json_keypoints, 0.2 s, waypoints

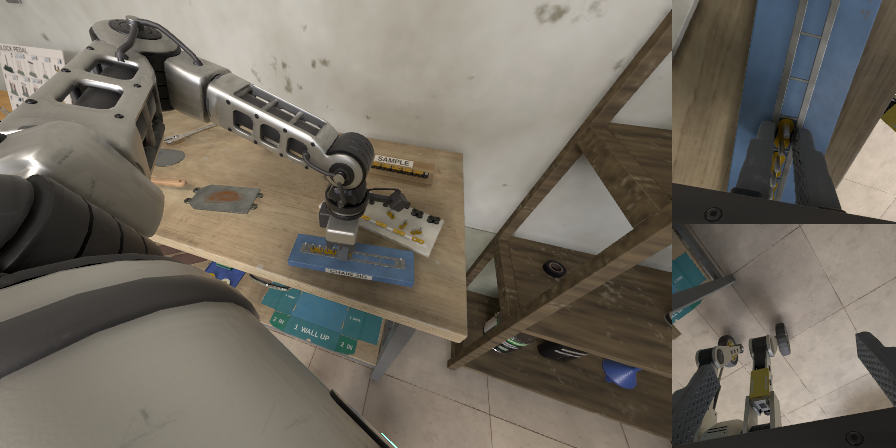R 373 -279 235, 0 0 -100, 0 -100 0, 110. L 335 213 36, 0 0 -100, -89 -46 0, 16. Base. Head 39 48. Camera 102 49 428, 53 42 -74, 62 -78 0
{"right": {"points": [372.5, -279.4, 355.4, 372.6, -214.4, 235.4, 372.5, -344.4, 235.4]}, "left": {"points": [334.7, 213.0, 156.4, 318.8, 205.0, 36.3, 351.1, 221.6, 36.4]}, "base": [0.0, 0.0, 0.000], "head": [0.674, 0.832]}

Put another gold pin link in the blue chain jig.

{"right": {"points": [372.5, -279.3, 355.4, 372.7, -214.3, 235.4, 372.5, -344.3, 235.4]}, "left": {"points": [335.4, 213.0, 169.2, 319.0, 206.0, 49.1, 352.4, 220.4, 49.2]}, "base": [-0.2, 0.0, 0.000]}
